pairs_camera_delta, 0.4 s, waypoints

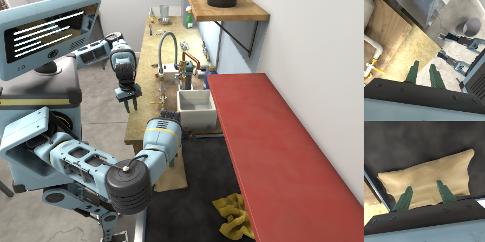R -45 155 879, -2 75 66, 8 66 -75, 62. L -248 -59 1030, -1 75 66, -86 34 -39, 28. Base. Camera 746, 0 -74 -67

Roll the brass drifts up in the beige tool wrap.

R: position x=+0 y=+2 z=+2 rotation rx=+0.0 ry=+0.1 rz=-0.1 | L: position x=+0 y=+0 z=+0 | base forward=+0 left=+0 turn_left=+0.0
